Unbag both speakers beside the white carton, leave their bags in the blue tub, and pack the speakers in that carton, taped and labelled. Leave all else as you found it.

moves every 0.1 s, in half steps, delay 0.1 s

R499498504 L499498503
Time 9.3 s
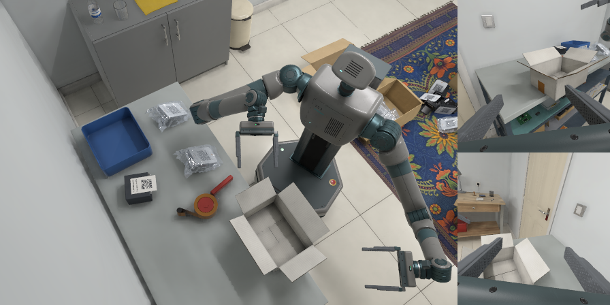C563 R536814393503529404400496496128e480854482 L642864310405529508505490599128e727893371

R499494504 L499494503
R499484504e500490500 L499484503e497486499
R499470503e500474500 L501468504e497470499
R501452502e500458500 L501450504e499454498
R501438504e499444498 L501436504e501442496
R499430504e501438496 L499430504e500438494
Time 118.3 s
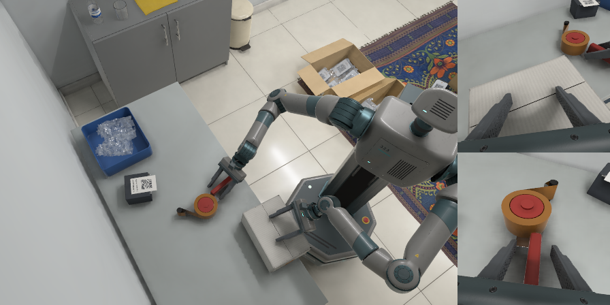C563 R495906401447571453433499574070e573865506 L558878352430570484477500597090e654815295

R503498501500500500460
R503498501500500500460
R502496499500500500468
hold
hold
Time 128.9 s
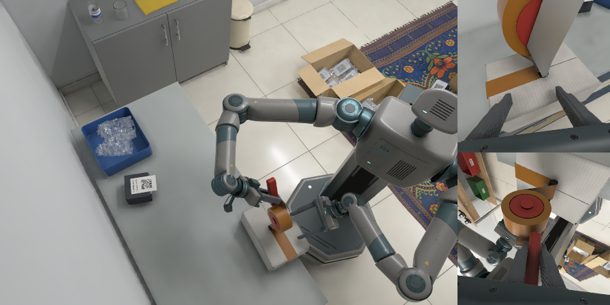C563 R555834372579561502460549578022e516801451 L580875353431570484477500597090e662814289

R445528613474500486500 L469500479e497486499
R445530612474500486500 L449498472e492478501
R447532611474500488500 L433500463
R446534609474500488500 L426502461
R450536608474500488500 L433508463
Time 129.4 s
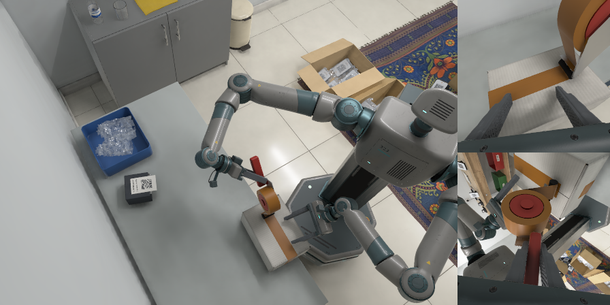C563 R544839393586551489467569565022e521800476 L571875348431571484477500597090e662812288

R450536603477500489500 L447514470
R461530585480500492500 L470520481
R471522566488498496500 L486520490
R482514545496498499500 L497516497
R487510535
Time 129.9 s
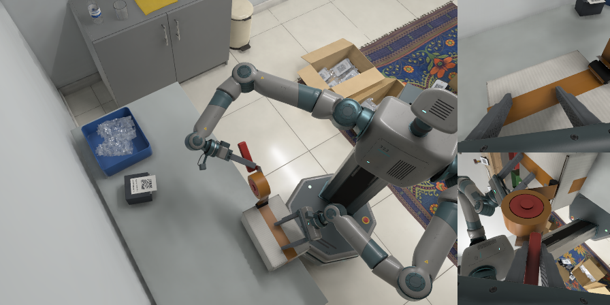C563 R535844410589541481474582551022e526799489 L563878343431571484477500597090e661813289

R492512524
R493514515
R498516507
R503518501497500497500
R506520494
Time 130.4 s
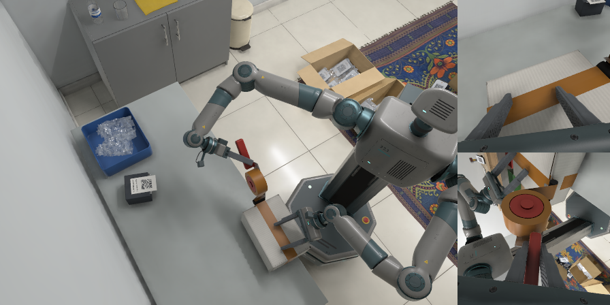C563 R533848414589542482472580553022e526799490 L563878343431570484477500597090e661814289

R509522488
R507528489496500499500
R507532491
R506534494
R508532493495500498500
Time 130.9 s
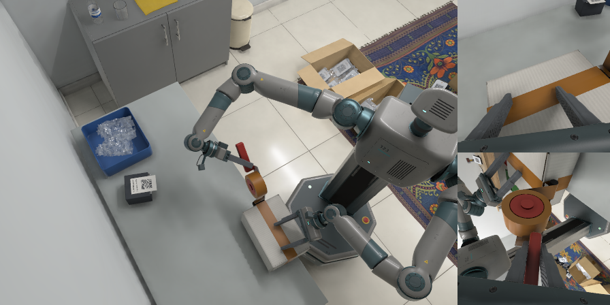C563 R533854413589543483472579554022e526801488 L563878343431570484477500597090e661814289

R510518486500500500500
R515500476508500504500
R521480465516500509500
R525464457524500513500
R527460456524500513500
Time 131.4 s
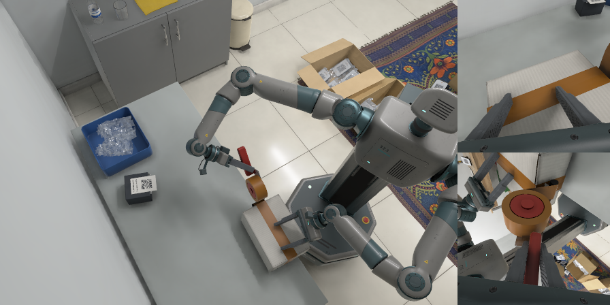C563 R535857410587548487468573561022e525802486 L563878343431570484477500597090e662814289

R524462460524502513500
R521468465521502510500
R519472470516500509500
R512478485510500503500
R501484502
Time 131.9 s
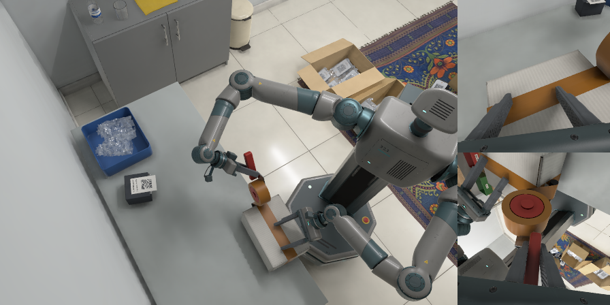C563 R539851403581559498461556573022e523801481 L563878343431570484477500597090e661814289

R491486522497502497500
R483488536495500498500
R486490533496500499500
R492492520
R498494507497500499500
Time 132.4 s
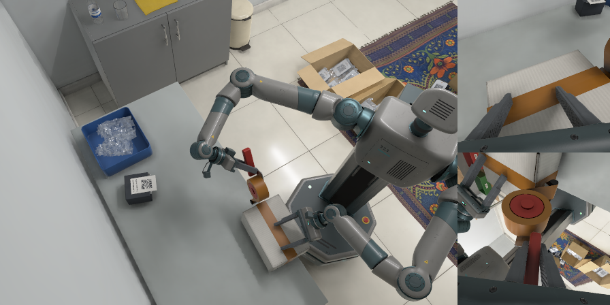C563 R537849407581558497462557573022e523800483 L563878343431570484477500597090e661814289

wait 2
R503496501
hold
R499492503
R495484504
R484472508
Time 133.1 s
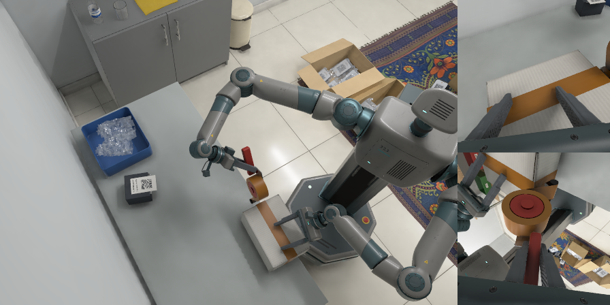C563 R536849408582558497462557573022e524800484 L563878343431570484477500597090e661814289

R473458514498500501500
R461452514496502508500
R452456509493504515500
R446476498491508529500 L502502499
R445500484487510541500 L502496499
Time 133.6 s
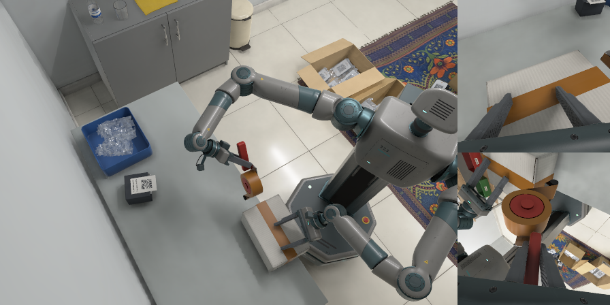C563 R529842410578562495460556572022e524799484 L563878343431570484477500597090e661814289

R445520473485514552500 L502488499e496482499
R445532465483514559500 L502474499499500498500e495472498
R445538460483516564500 L504462499501504496489e498462494
R443538461481516564500 L503456497500510494500e501450491
R443540461481516564500 L500460489500518487471e506436487
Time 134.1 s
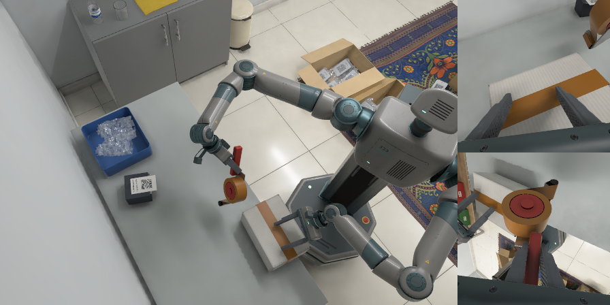C563 R517848404549585483448545573022e526796490 L562875343432571485478500598079e661810289

R439542461481514564500 L498468484499526481500e508424487
R438552463481514564500 L495474481500532477479e505414492
R432564465482514566500 L494478479499536475500e504408494
R430578470482514566500 L494478477501538472480e500412500
R427590474482514566500 L495478474501540472500e496420506
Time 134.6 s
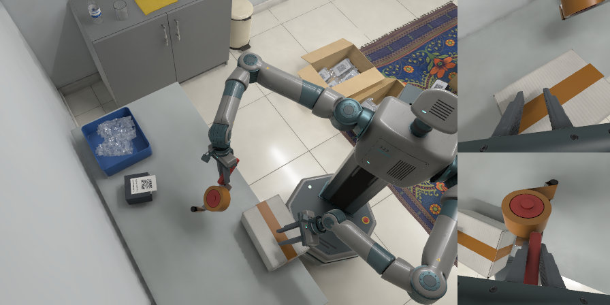C563 R504859397505595470440527575022e530794497 L561870340440580496498503600026e662796287

R430594477481512564500 L496476476501538474488e493436509
R435592479481512560500 L497480480501534478500e488452513
R444580482483510553500 L498482484499528481500e486470514
R465554487488506536500 L501488491500518487500
hold
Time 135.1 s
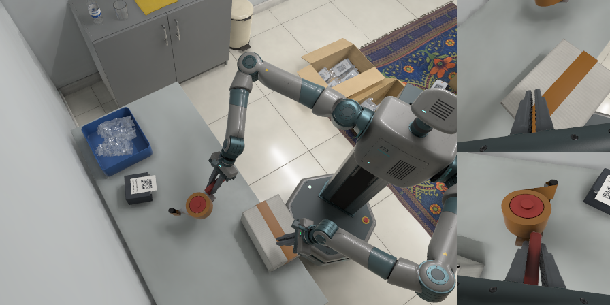C563 R489877393463585462440510579022e531795499 L560866335455589509521501598006e661783288

R499508496
hold
hold
R503494501497500503500
hold
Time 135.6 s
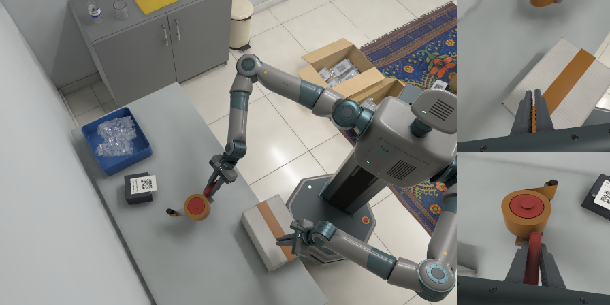C563 R488880392459582460439508579022e531796498 L560866335457590510524501597006e661782288

R503494501
R503494501499500503500e496498495
Re496498495
hold
hold
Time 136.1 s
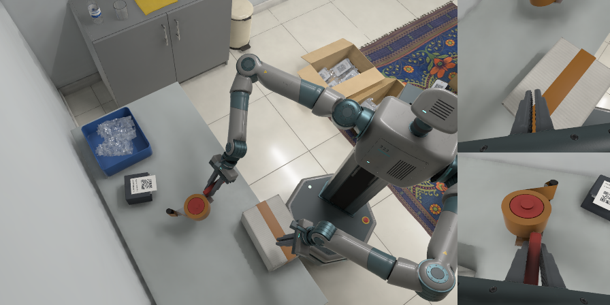C563 R488880392459582460439508579022e531796498 L560866335457590510524501597006e661782288

R504494501497500503500
Re497502499
R504494501e497502499
Re496500495
R502494499e499500496
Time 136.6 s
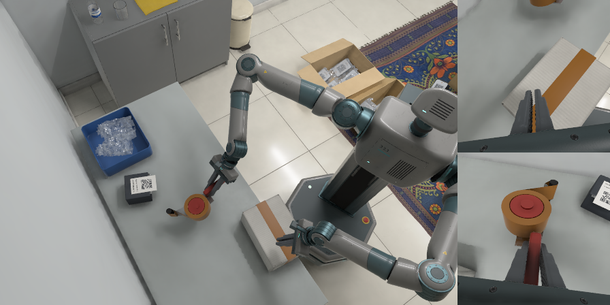C563 R488880392458582460439507579022e531796498 L560866335457590510524501597006e661782288

Re496500495
Re496500495
Re496498495
Re499500496
Re496498495
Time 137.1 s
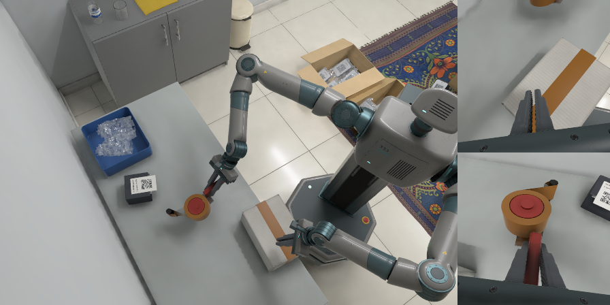C563 R488880392458582460439507579022e530795498 L560866335457590510523501597006e661782288

Re496498495
Re496498495
Re496498495
Re498498494
Re496498495 L503498501500500500494
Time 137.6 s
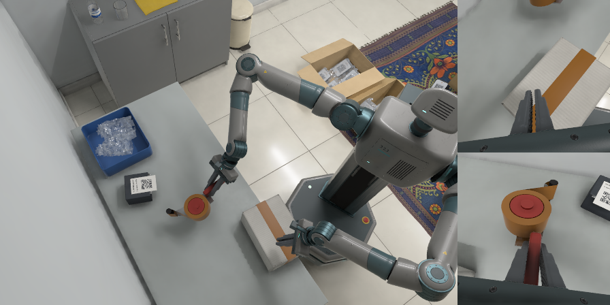C563 R488880392458582460439507579022e530795498 L560866335457590510523501597006e661782288

R493516498496502512500e497516491 L502496499499502498500
R482544496492504526500 L503494497501506497500
R485568501491506533500 L503494497501506497500
R499578509490506531500 L503496497501504497500
R521574518
